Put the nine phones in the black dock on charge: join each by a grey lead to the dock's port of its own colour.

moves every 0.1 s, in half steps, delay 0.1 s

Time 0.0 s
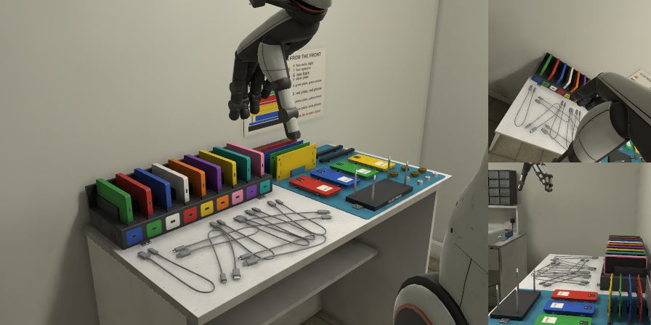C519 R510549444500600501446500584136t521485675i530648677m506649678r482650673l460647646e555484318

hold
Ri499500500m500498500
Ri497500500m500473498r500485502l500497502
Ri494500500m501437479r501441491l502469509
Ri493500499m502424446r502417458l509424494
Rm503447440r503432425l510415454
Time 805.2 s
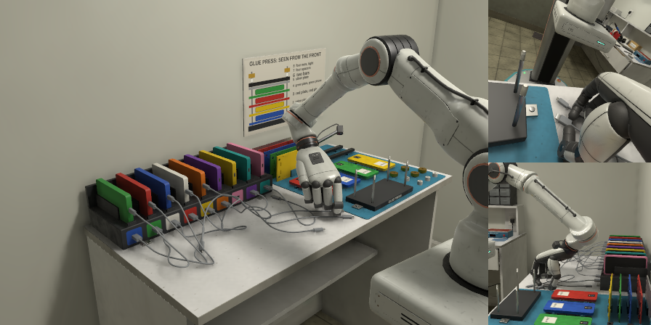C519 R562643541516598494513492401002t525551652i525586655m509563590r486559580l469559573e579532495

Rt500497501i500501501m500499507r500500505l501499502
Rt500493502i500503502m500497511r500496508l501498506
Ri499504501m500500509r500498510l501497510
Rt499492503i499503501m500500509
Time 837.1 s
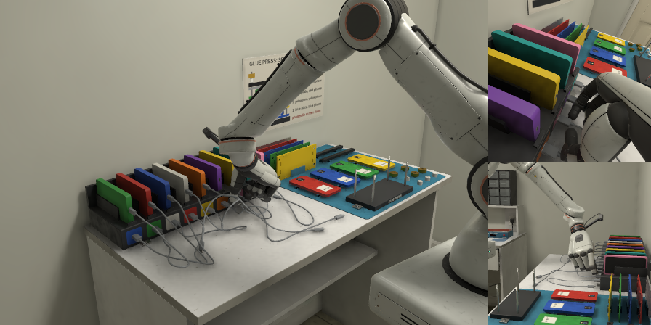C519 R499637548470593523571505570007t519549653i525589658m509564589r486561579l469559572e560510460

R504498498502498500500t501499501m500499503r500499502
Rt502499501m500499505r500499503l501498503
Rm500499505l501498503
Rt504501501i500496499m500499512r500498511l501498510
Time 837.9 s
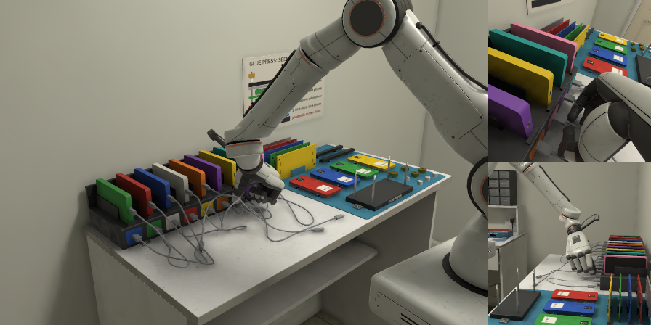C519 R501638547469592524570506571001t524552654i525586657m509562605r486557593l469556585e561508460

R502498500500502500500t501504497i501492497m500500499r500500499l501500498
R498498504t500500501i500498500m500500501r499500500l501500500
R496498506t500499500i500499500
R495498508t501508497i502492497m500500498r500501498l500500499
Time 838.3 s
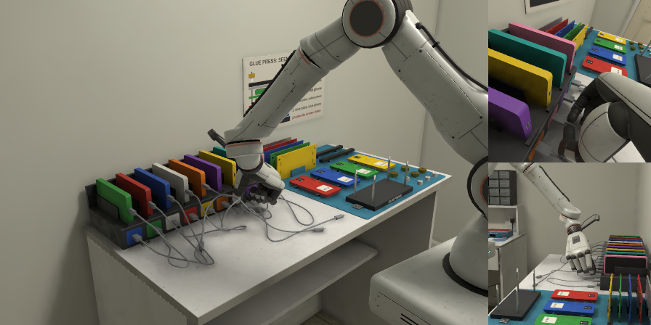C519 R501638548469592524571506570000t525553654i526582656m509561605r486557593l470556584e561508460

R495498508t500501500i500500501m499500500r500500501l500499500
R495500508t501505498i501495498m500500499r500500499l500500499
R493498509t502511494i502489494m500500496r500500496l501501496
R491498509t503514493i502486492
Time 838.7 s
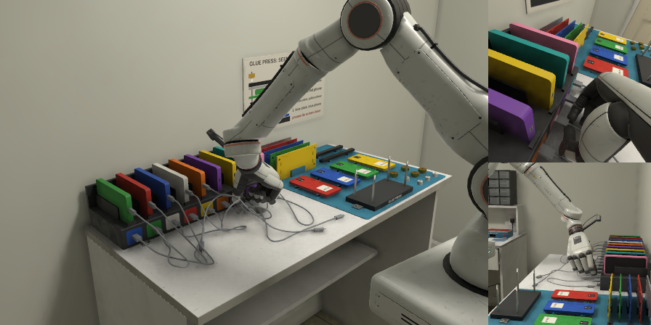C519 R500638549469592524571506570000t523553654i526582656m509562604r486557593l469555584e561509461

R489496511m500500495r500500496l501501496
R489496511t504516493i503485493m500500496r500501496l501501497
R489496511i503484492m500500496r500501496l501501497
Rm500500496r500501496l500501497
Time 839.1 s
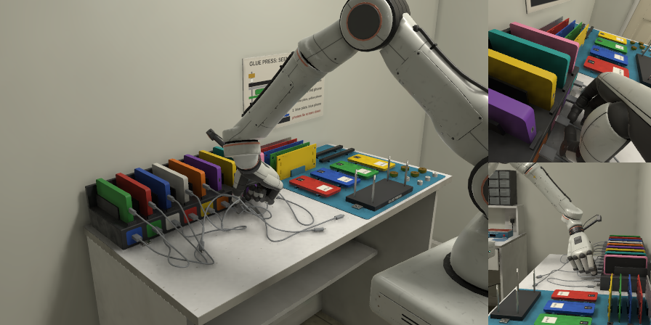C519 R500638549469592524571506570000t522553653i526582656m509562597r486558586l470557578e560510461

Rm500500496r500501496l500501497
Ri503485493m500500496r500501496l500501497
R489496511t505519491i504482491m500501496l500501497
Rt506526486i505476485r499502498
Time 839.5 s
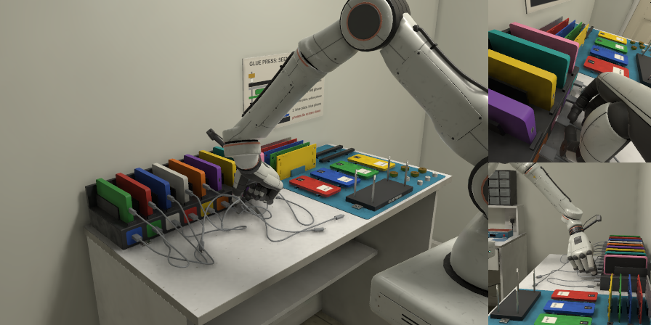C519 R500638549469592524571506570000t522553653i526582656m509562592r486559582l469559574e560510461

R487496513t507527485i503474483m500502498
R485494513r499502499
R485492511t509521490i504478487m500501499
Ri504478487r500501499
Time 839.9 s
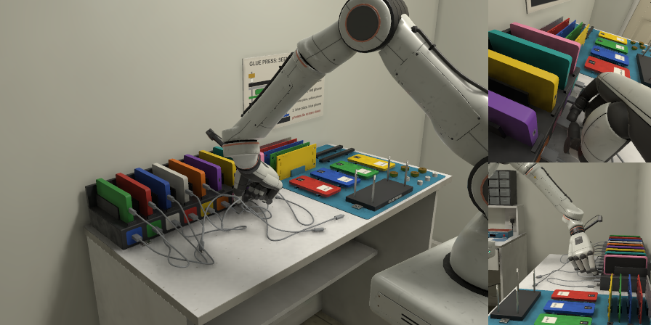C519 R500639550469592524572506570000t519560649i527577653m509564590r485560580l469559573e560511462

R483494511
Rt510521489i505477486
hold
hold
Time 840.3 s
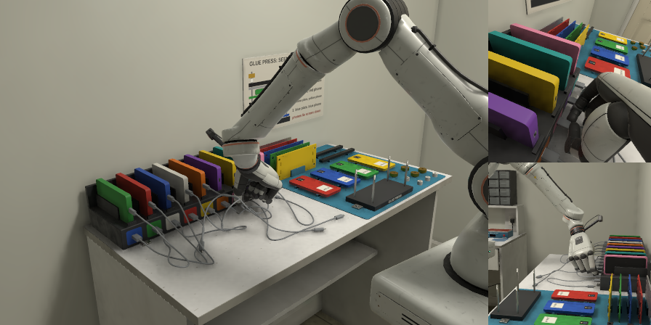C519 R500638551469592524572506569000t518561650i526577654m509564589r486561580l469559573e560511462

R492494499t510517491i504480488m500500501r500500501l500500501
R497494492t508504498i502492495m500501505r500498505l501498505
R499496492t504488504i499507501m500496510r500497512l502497510
Rt503482505i497513502m499500511r500498507l501498506
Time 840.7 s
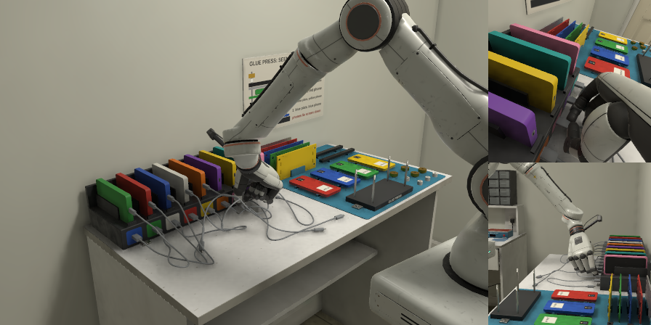C519 R500638550468592524571506570000t520560651i527578655m509564593r486559583l469558576e560510461

R496494496t504481505i497513502m499501507
R500496498t505486503i498511502m500502505r500500503l500500503
R506496496t502497499i498508501r500500503l501499504
R512492495t500502498m500499502r500500503
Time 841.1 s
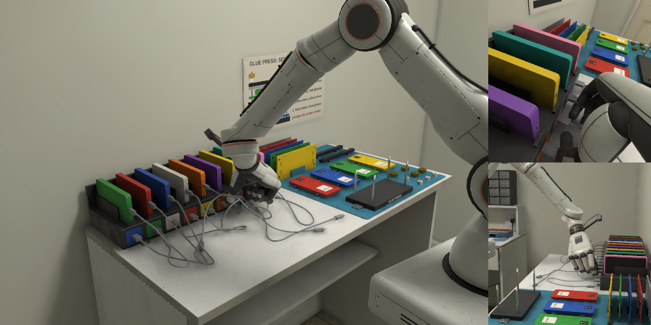C519 R499638549469592524571506570016t525539656i525589656m509564603r486558591l469556582e560510461

R521482488i499506501m500499501r500499502
R526472482t500502500i500502501m500499501
R524470478500514502500i500497500m500499501
R522476478500528502500i501495499
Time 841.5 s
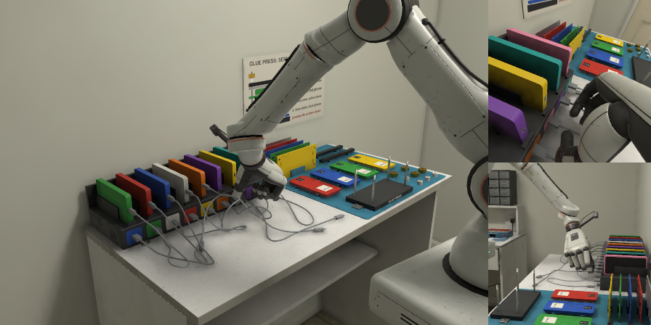C519 R503634546469592525572506570015t524542655i524595657m509563605r486557593l470555584e563506458

R522482474498540500500
R527484468496546500500
R533488464494550502500i500499500
R537492465492550501500
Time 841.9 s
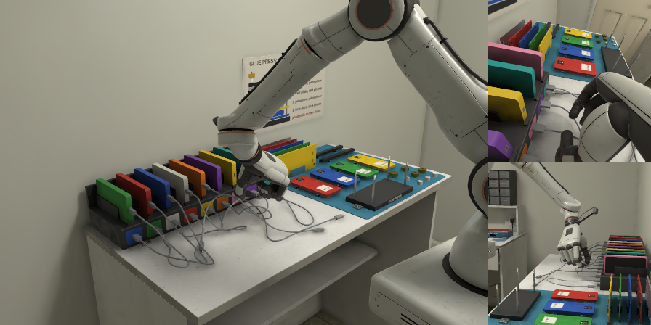C519 R509630541476592532589508545013t525543655i525591656m509562605r486557594l470555584e563505456

R537494463490550501500
R535492463490548501500
R537492463490548501500
R537496465490548501500
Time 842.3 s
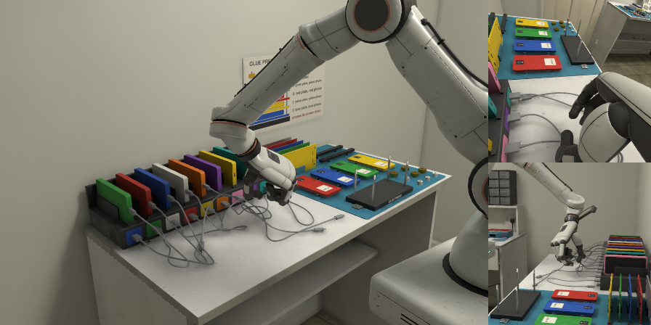C519 R517628533486593533599511509012t525543655i525591656m509562605r486557594l470555584e562506456

R537498465490548499500
R537498465490550499500
R537500467488550501500
R535502469488548501500
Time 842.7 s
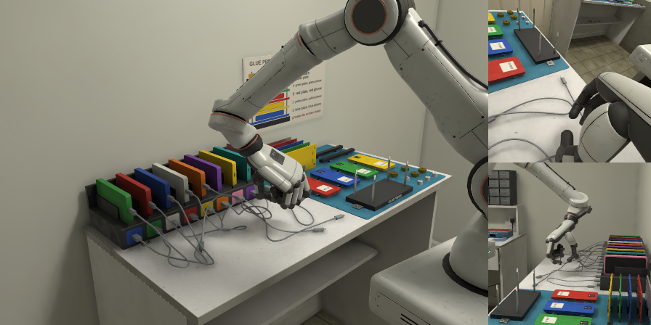C519 R525628525497596530596511473012t525543655i525591656m509562605r486557594l470555584e562507459

R534504471486548499500
R530504470486548499500
R530504474486548499500
R528504476488546499500
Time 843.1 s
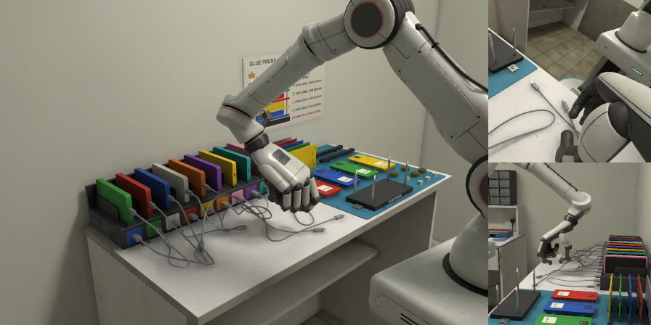C519 R532629519506598520580507440012t525543655i525591656m509562605r486557594l470555584e563509464

R524504480488548499500
R521502484486548499500
R517506487486548501500
R515512491488546501500
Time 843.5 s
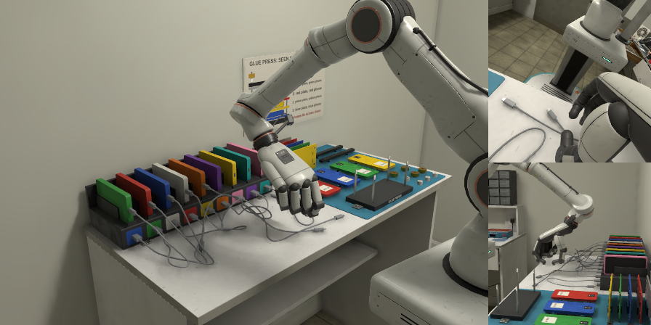C519 R537630514512599507554500416012t525543655i525591656m509562605r486557594l470555584e566512470

R510514495488538501500
R506514498490528501500
R502508498496514502500
R502502498
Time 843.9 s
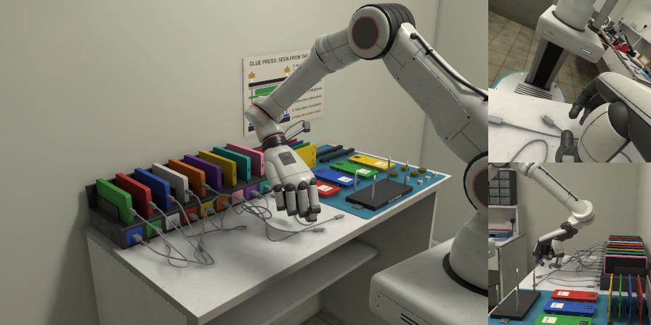C519 R538633513513599496530493405012t525543655i525591656m509562605r486557594l470555584e568516476

hold
hold
R504500500t500502500i500497500
R518508499500502502500t500502499i500498499
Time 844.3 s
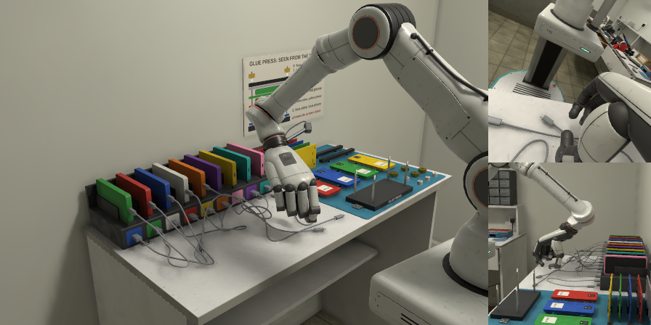C519 R538633512512599497530493405012t525543655i525591656m509562605r486557594l470555584e569516477

R532516499500504502500t500508497i501492497m500500497r500501497l500501497
R538522499500504500500t500501499i500498499m500500501r499500500l500501500
R536522499500504500500t501505498i501494498m500500498r500500498l500500498
R524524500t500497502i500502502m500500502r500500502l500499502
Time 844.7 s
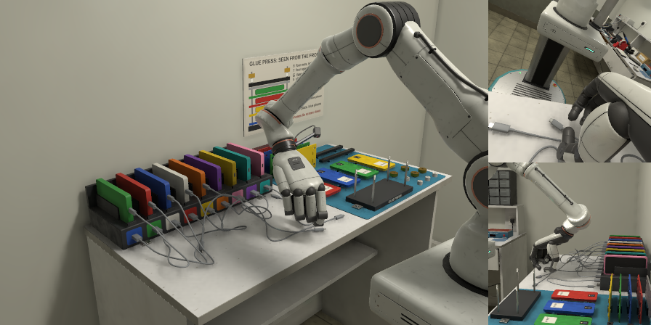C519 R545637513512599496527493404005t525547653i525586655m509562604r486557592l470556583e571515478

R510522499
R500518498i499503502r500500502
R500512500
R502508500
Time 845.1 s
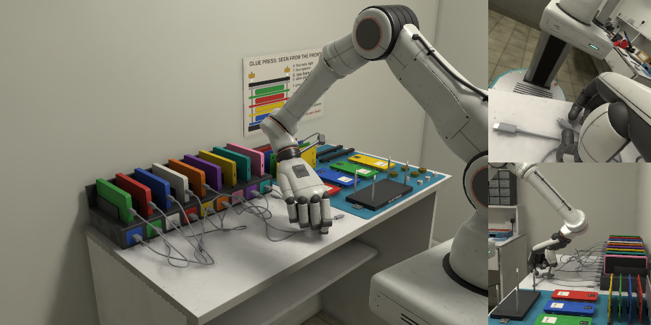C519 R546642512512599496527493404008t525545655i525588657m509562605r486557594l469555585e571517479

R502506498
R502506498
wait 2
R504504496498502500500t500505501i501495500
R504504494
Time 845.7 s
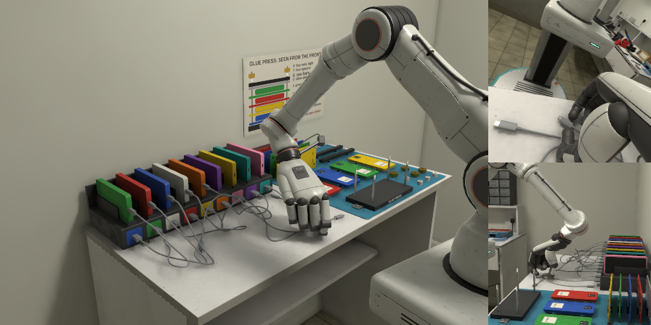C519 R546643513511599497527494404007t525547653i525588657m509562605r486557594l469555585e571517480

R504506494496502498500t500500501i501495500
R505506492i500495500
R504504494i500495500
Rt500498501i500495500
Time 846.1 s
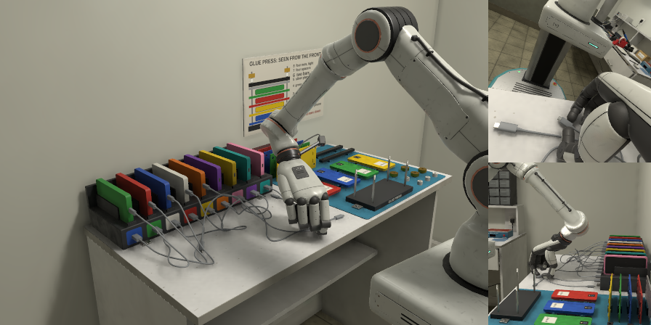C519 R546643513512599496525493404002t525548653i526582657m509562605r486557594l469555585e571517480

Ri501494499
Ri501494499
Rt500501501i500499499
Rt500504500i500497498m500500499r500500498l501501498
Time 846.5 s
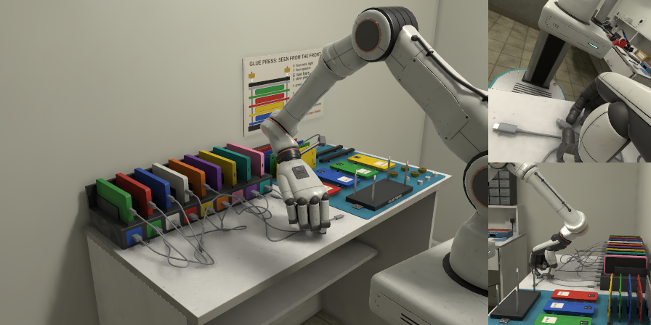C519 R546643512512599495525492404000t524547653i527576657m509561605r486557594l469555585e571517480

R504504498500500500500t500505500m500500496r500500496l501501496
R504504496m500499495r500500496
Rm500500495r500500496l500500496
Rm500500496r500501497l500501497
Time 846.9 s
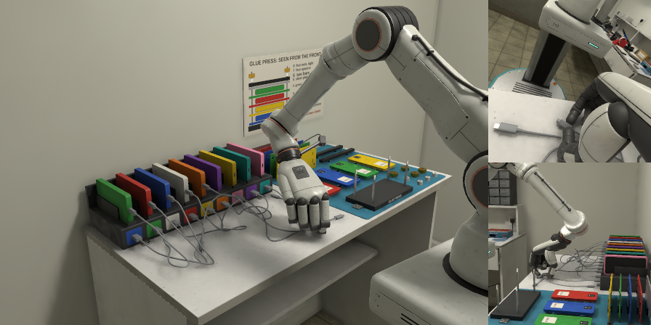C519 R546643512512599496525493403000t524548654i526576656m509561602r486557590l470556581e571517480

R504502496i501496498m500501497
R502496496500494500500m500501499
R498488496502484500500
R492486495502474500500t500505499
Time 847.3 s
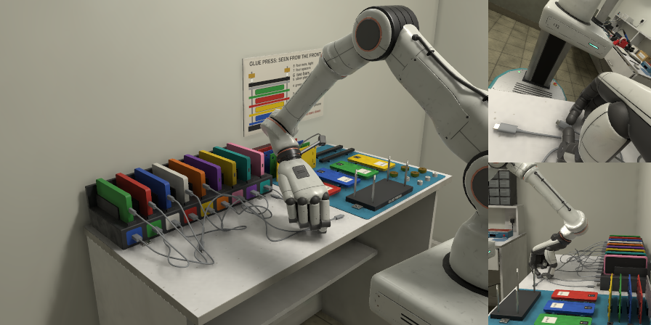C519 R546642512512599496527493404000t524548654i527575656m509562597r486558587l469557579e571517479

R490486495502470500500t501505498i501496499r500501499
R490492495502468500500t501506497i501495498m500500499l501500499
R490496495502468500500t501507497i501494498m500500498r499501498
R492498495500468500500
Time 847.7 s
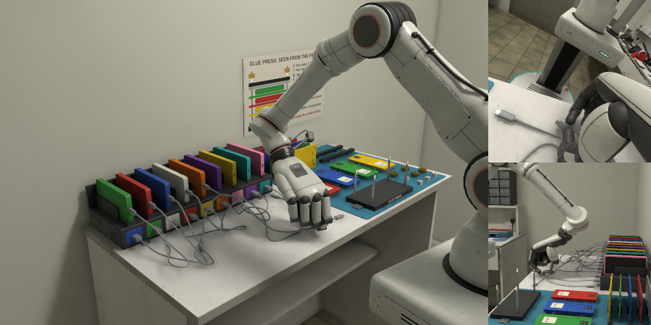C519 R544640512511599500547495412000t524549655i527575656m509562598r486558587l470557578e568515475

R492498495500468500500t501509497i501493497m500500498r499501497l500500498
R492498495500468500500t501509496m500500497l500501498
R492498495500468500500
R494498498500470500500t501511495i501492496m500501497r500501498l501501498
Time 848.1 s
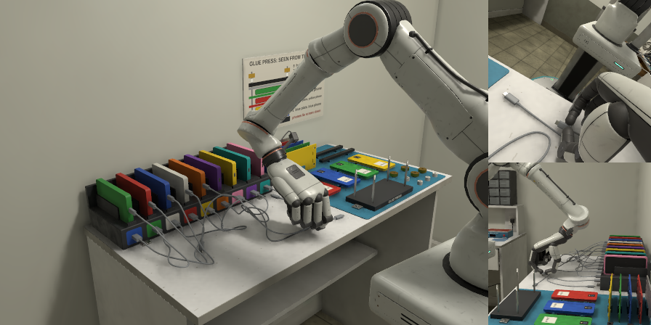C519 R542640511511599503567495426000t524549656i527574657m510563595r485559584l469558576e565514471

R494498500500470500500
R492500499500470500500t501512494i501491495m500501498r500501497l500500498
R490500497500468500500
R486500497502468500500m500500498r500501498l500501498
